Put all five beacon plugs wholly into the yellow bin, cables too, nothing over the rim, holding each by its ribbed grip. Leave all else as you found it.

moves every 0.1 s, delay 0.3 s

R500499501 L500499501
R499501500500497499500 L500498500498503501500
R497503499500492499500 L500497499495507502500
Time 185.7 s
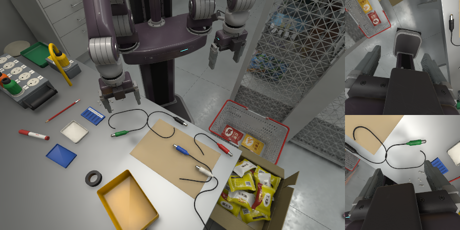C555 R455635352500600500407500464094e447537407 L546622392499600500407499464094e535532452

R494507497500484497500 L499496498490514503500
R492512495501476496500 L499494497486522504500
R490514494500471495500 L498492496483526503500
R489515493499469494474 L498491496481527502500
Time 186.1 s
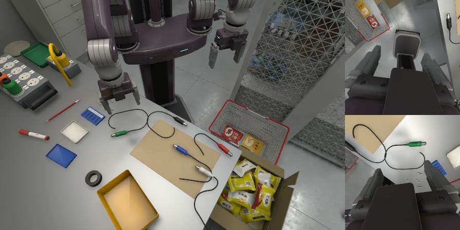C555 R453637351502600500412502453094e446537405 L546621391496600492403494475094e535531455

R489515493499469494500 L499491496479526500500
R489515494498469494477 L499491496478526499500
R490515494497470494500 L499491496479524497500
R491515493496470494496 L499491496480522496500
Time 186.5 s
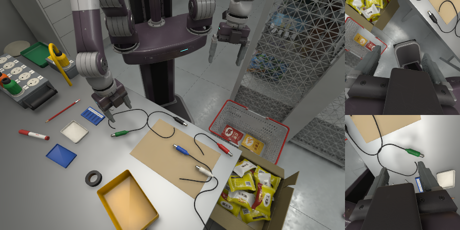C555 R449644347510599503441509419068e443542398 L546618389486594469402491516094e535529464

R491516494496469494500 L499492497483518496500
R493518495496469493500 L500495499489512497500
R496518497495471493500 L500497500494506498500
R499517499495473494500
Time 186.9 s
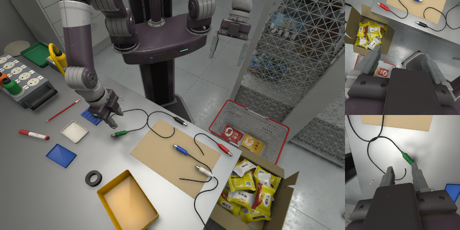C555 R446650345517598505477509403040e440545393 L545615387478584450410503544094e534529468

R500513500495479495500
R501509501497486497500
R501504501498493499500
R501501501499497499500
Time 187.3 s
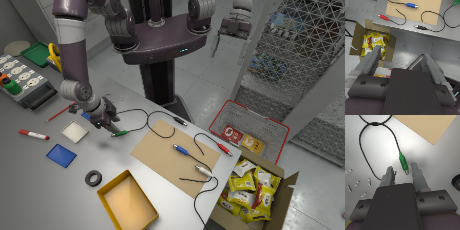C555 R444658343524597508522502403040e436552386 L545614386476580446414509551094e534529470

hold
hold
hold
hold
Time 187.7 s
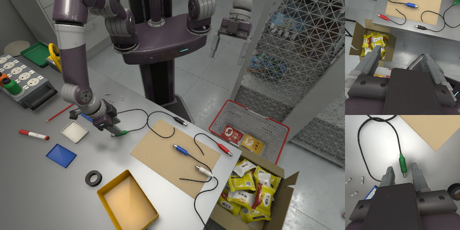C555 R444660343525596508529500404040e435553385 L545614386476581446414509551094e534529470

R501498502 L500499502
L500499503
R500498502
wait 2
R500501501
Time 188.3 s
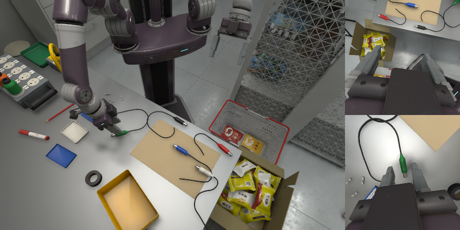C555 R445659343525596508529500404040e435553386 L545614387476581446414509551094e533529470

R501511503
R502521505499500501500
R503525505
R504522503
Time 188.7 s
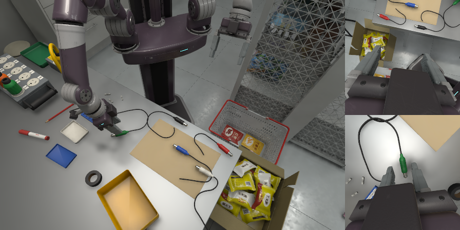C555 R445661343525596508529500404040e435554385 L545614387476581446414509551094e533529470

R504516503
R502509502500500500487
R501504502
hold
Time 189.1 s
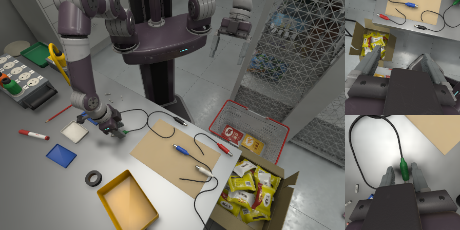C555 R446671345524597507529500404040e436559381 L545614387476581446414509551094e533529470

hold
R500498501499501500473
hold
R500499501500500500500
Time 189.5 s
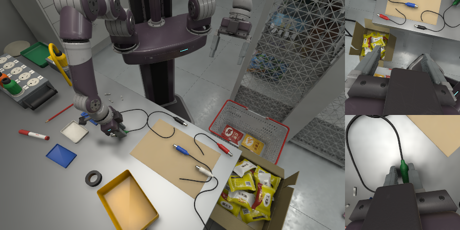C555 R446672345525597508529500404027e436560380 L545614387476581446414509551094e533529470

hold
hold
hold
R500496501 L500497501
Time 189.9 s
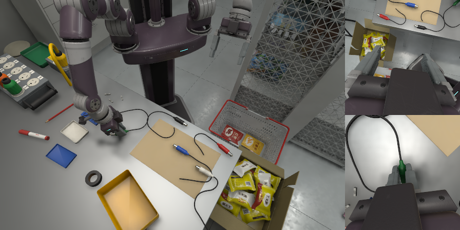C555 R446672345525597507529500404017e436560380 L545614387476581446414509551094e533529470

R500490501e500491499 L500491501e500491500
R500482501e500482498 L500482501e500482499
R500476501e500477499 L500475502e500476500
R500472501e501475501 L500472502e499476502
R500471501e501474502 L500472502e499477502
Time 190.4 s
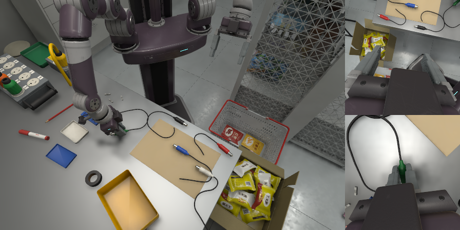C555 R446669345525597507529500404017e436556380 L545611387476581446414509551094e533525470

R501475501e501477501 L500476501e500478500
R501481501e500481498 L500481501e501478497
R500490501e500488496 L501490501e502484496
hold
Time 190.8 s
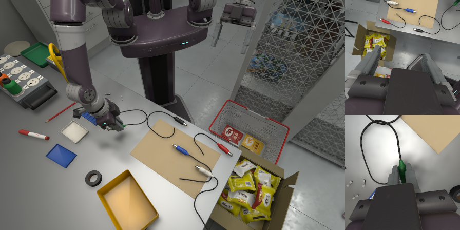C555 R446658345525597507529500404017e436545381 L545600387476581446414509551094e533515471

R500499501
hold
hold
R500494500
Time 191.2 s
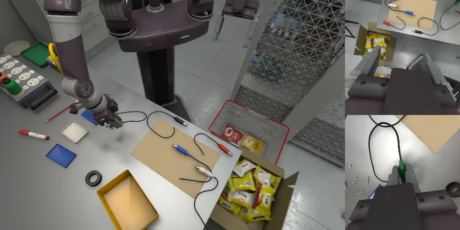C555 R446655345525597507528500404017e436542380 L545596387476581446414509551094e534511470

R500488499 L500499501
R500482497500501500500
R500477496500503501500
R500471495501506501500
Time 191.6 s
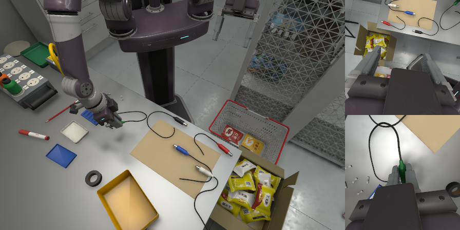C555 R446654345525597507529500404017e436542380 L545596387476581446414509551094e533511470

R500466495501508501500
R499462493501512501500
R499457491501516501500
R499452489500519501500
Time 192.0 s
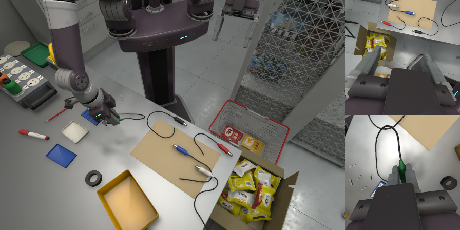C555 R446643342524597506522501403017e437535386 L545596387476581446414509551094e533511470

R499450489499522501500
R499450489498526500500
R499452488497528500500
R499454485495530499500
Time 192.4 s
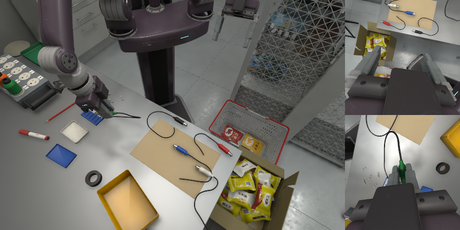C555 R446624338523597500497501400017e438526395 L545596387476581446414509551094e533511470

R499456482494532498500
R498460479494532496500
R498463475493532495500
R497468471492532494500
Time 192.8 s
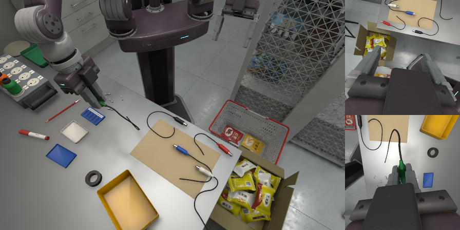C555 R445604332520597485456495410017e439520404 L545596387476581446414509551094e533511470

R497472468492532493500
R497477465492531491500
R496482463493529491500
R496487463493526491500
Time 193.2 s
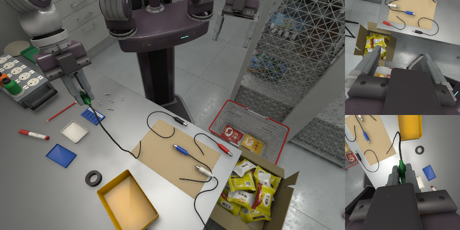C555 R444590320516593467419493441017e440519406 L545596387476581446414509551094e533511470

R496491465494524491500
R497494469495521492500
R497496473495517493500
R498497479496513494500
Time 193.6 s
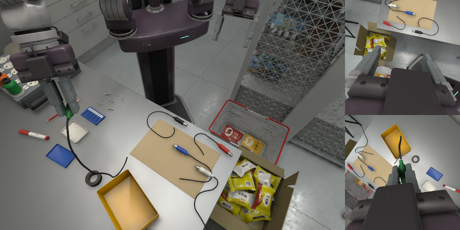C555 R443583305511587453402502479017e440523399 L545596387476581446414509551094e533511470

R498498484497510495500
R499500490498507497500
R500499494498504498500
R500499498
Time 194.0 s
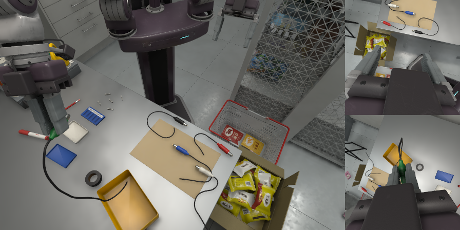C555 R441581293508584446401511502017e440527393 L545596387476581446414509551094e533511470

hold
hold
hold
hold
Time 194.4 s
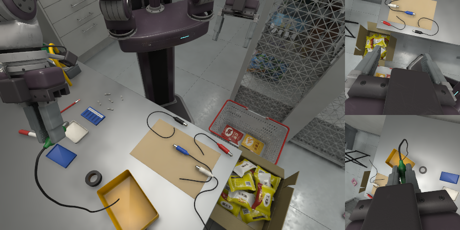C555 R441582291508583444401514507017e440528392 L545596387476581446414509551094e533511470

hold
hold
hold
hold
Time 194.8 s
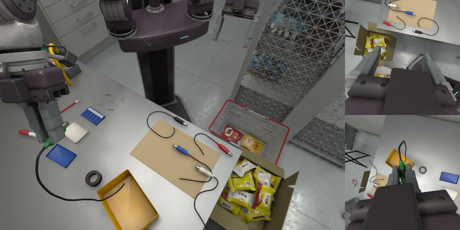C555 R441582291508583444401514507017e440528392 L545596387476581446414509551094e533511470

hold
hold
hold
hold
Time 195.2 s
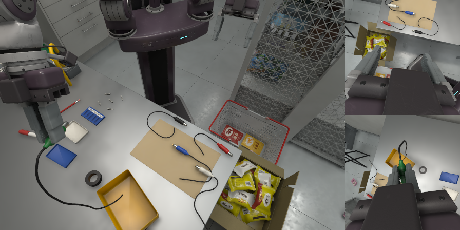C555 R441582291508583444401514507017e440528392 L545596387476581446414509551094e533511470

hold
hold
hold
hold
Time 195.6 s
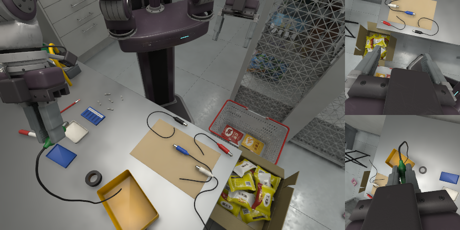C555 R441582291508583444401514507017e440528392 L545596387476581446414509551094e533511470

hold
hold
hold
hold
